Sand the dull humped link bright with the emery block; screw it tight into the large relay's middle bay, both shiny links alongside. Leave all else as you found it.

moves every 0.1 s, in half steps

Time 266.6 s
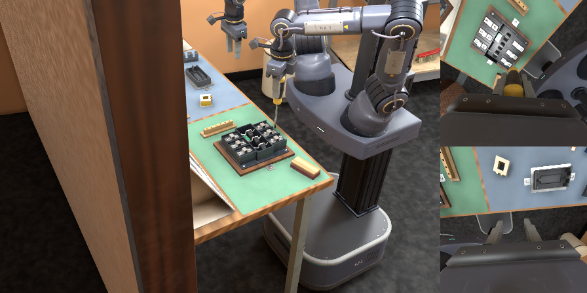C539 R510719655500600500451500587045e569632699 L544707572500600500544500590029e617634550

L515498479500468500500
L515500479500468500500
L515500479500468500500
L514502481500470500500
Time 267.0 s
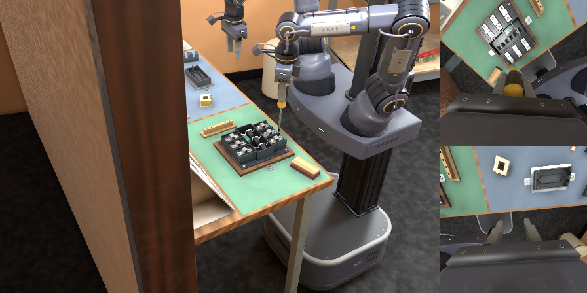C539 R510719655500600500451500587045e569632699 L546707567500600500521500598029e621633550

L511506485500474500500
L508508493500482500500
L504508499500490500500
hold
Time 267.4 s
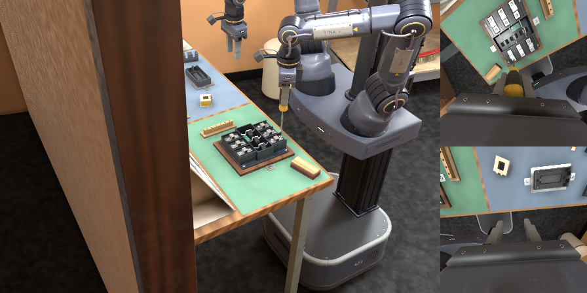C539 R510719655500600500451500587045e569632699 L547709565500600500509500600029e622633551

L503500501500498500500
hold
hold
hold
L503506501
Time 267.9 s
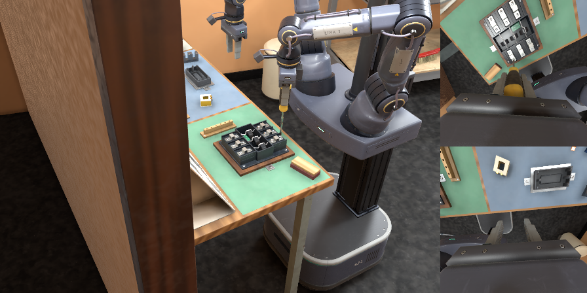C539 R510719655500600500451500587045e569632699 L547709566500600500508500600029e622633551

L503514501500508500500
L502512499500544500500
L502506499500582500500
L502506499500600500500
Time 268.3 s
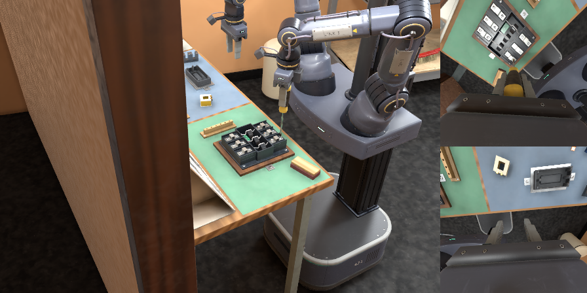C539 R510719655500600500451500587045e569632699 L547710565500600500548500588029e622633550

L502506499500602500500
L502506499500604500500
L500506500500604500500
L500506500500604500500
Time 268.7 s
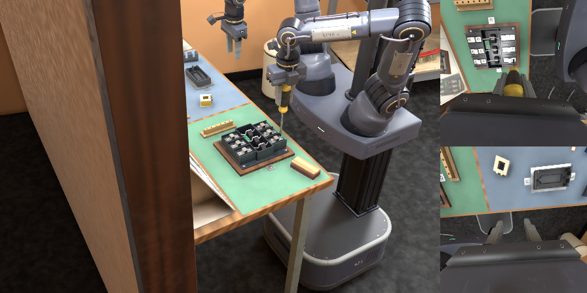C539 R510719655500600500451500587045e569632699 L547710565500600500596500528029e621634547

L500506500503602501500
L502506499503604501500e496510480
L501506502500604500500
L501506502500604500500
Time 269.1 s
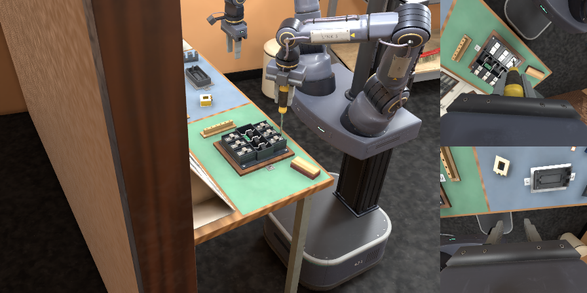C539 R510719655500600500451500587045e569632699 L547711565500600500588500452029e620636544

L503504501502596499500
L503498501503562501500
L503490501501514502500
L503490501500460500500
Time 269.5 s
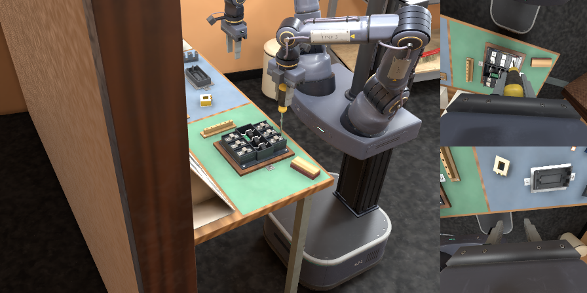C539 R510719655500600500451500587045e569632699 L547710566500600500569500428029e620637542

L503494501500416500500
L502498499500400500500
L504498499500396500500
L504498499500394500500
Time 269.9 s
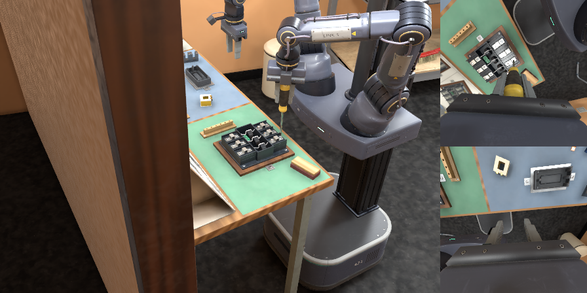C539 R510719655500600500451500587045e569632699 L547709565500600500600500495029e621635545

L504498499500396500500
L502498499500396500500
L503498501500396500500
L503498501500394500500
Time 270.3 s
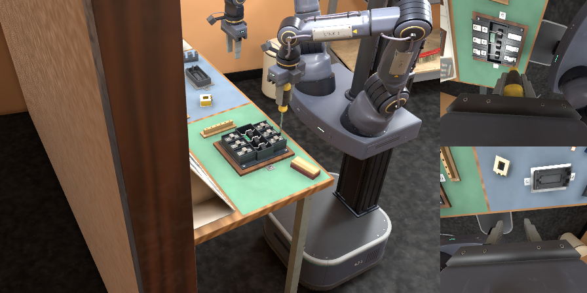C539 R510719655500600500451500587045e569632699 L547709565500600500573500568029e622634548

L504498500500396500500
L504498500500396500500
L503500501500394500500
L503500501500394500500
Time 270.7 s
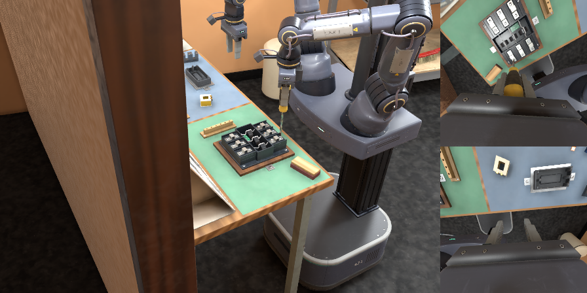C539 R510719655500600500451500587045e569632699 L547709565500600500502500600029e622633551

L503498501500396500500
L503498501500396500500
L501498502500398500500
L501498502500396500500
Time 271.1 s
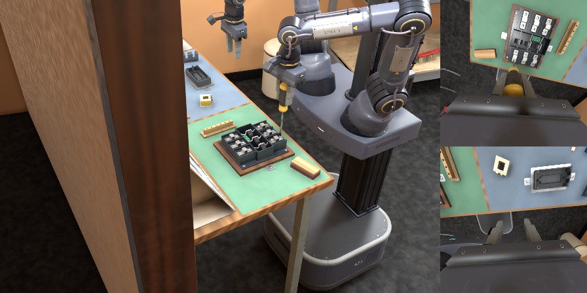C539 R510719655500600500451500587045e569632699 L547709566500600500431500572029e622632553

L501498502500396500500
L501498502500394500500
L501500502500396500500
L503500501498394501500
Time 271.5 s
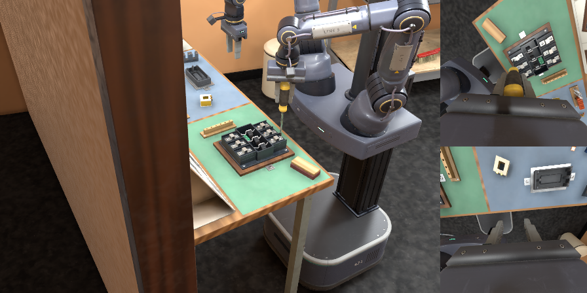C539 R510719655500600500451500587045e569632699 L547709566501600500400501500029e622631555

L502498499498396501500
L500498500501396502500
L500498500501402502500
L502498499500438500500
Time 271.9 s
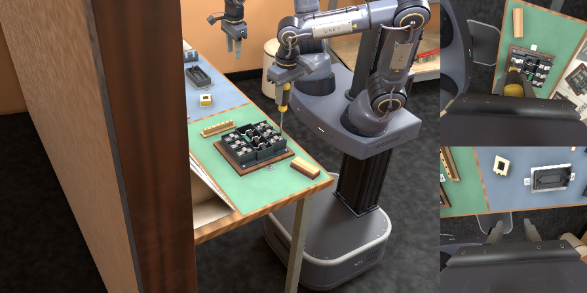C539 R510719655500600500451500587045e569632699 L547709566500600500425500433029e622631556

hold
hold
L503498501500500500500
hold
hold
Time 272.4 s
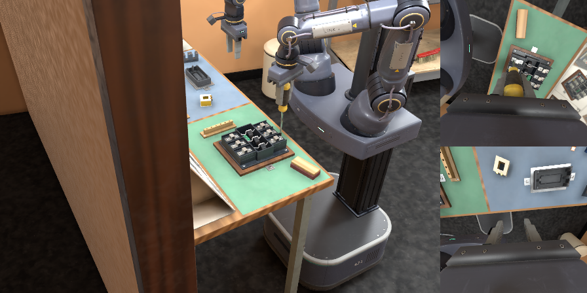C539 R510719655500600500451500587045e569632699 L547709566501600500428501430029e622630557

L503506501
L503512503500508500500
L503510501500544500500
L504504500500582500500
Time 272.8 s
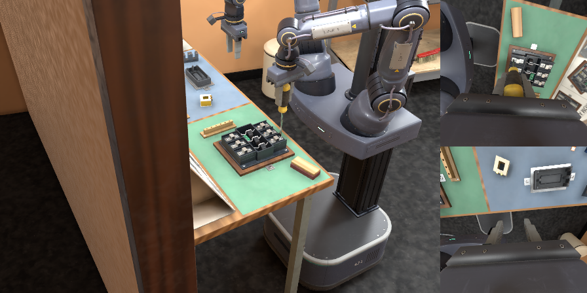C539 R510719655500600500451500587045e569632699 L547711566500600500414500449029e621631556

L504504500500602500500e500506485
L504504499500604500500
L504504499500604500500
L504504499500604500500
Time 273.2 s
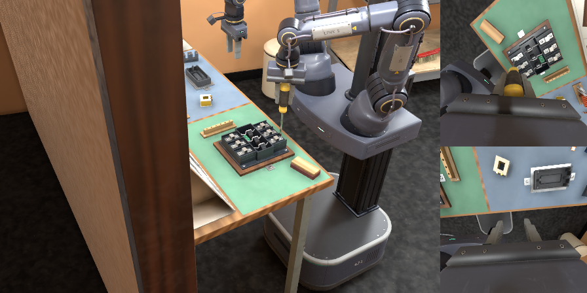C539 R510719655500600500451500587045e569632699 L547711566500600500403500525029e621632554

L504504499500604500500
L504504499500606500500
L504504499500606500500
L503504497500604500500
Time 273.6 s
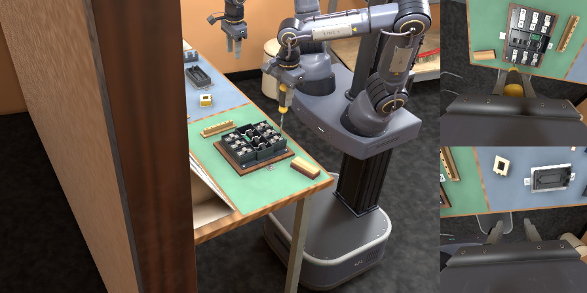C539 R510719655500600500451500587045e569632699 L547711566500600500450500587029e622632552

L501504497500606500500
L502504499498606501500
L502504499499606503500
L501504497501606502500
